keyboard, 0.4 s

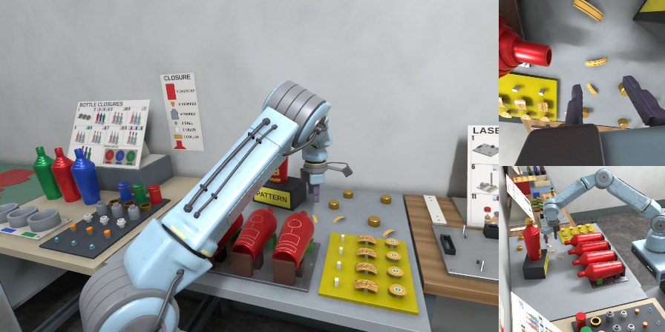R 171 415 827, 0 100 -1, -5 1 100, 54. Base. Camera 500, -3 34 94, 100 8 0

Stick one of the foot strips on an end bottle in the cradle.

> f35
